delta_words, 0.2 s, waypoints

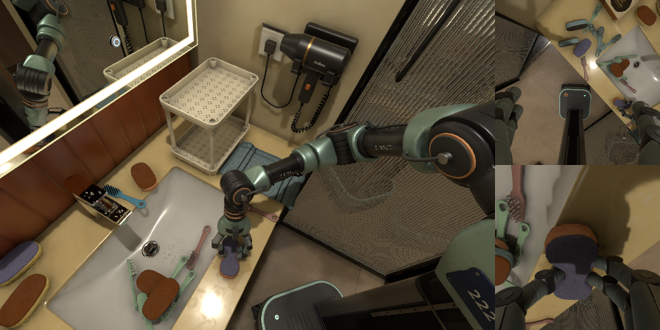R 42 711 195, 3 91 -41, 100 0 8, 27, tips 0 -24 145, 12 22 147, -12 18 146. L -118 206 -184, 0 100 0, -30 0 96, 126, tips 0 75 145, 12 -74 147, -12 -74 147. Camera 1561, 10 80 59, 99 -12 0

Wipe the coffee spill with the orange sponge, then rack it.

R right 18 down 2 away 36 tipaway 0 close 15t500512496i500492498m500492497 L away 1
